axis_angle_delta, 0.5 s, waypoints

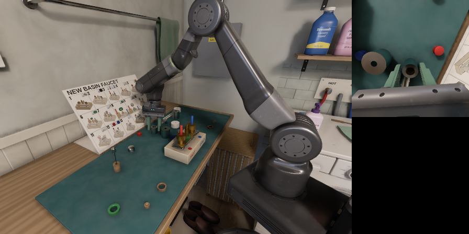R 583 211 39, -5 9 -99, 66 75 4, 42. Base. Camera -89 521 441, 76 -50 -42, -55 -83 0

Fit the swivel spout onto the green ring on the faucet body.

position: 0.0 0.0 0.0; rotation: 0.97 -0.23 -0.02 0.4; gripper: 2.1
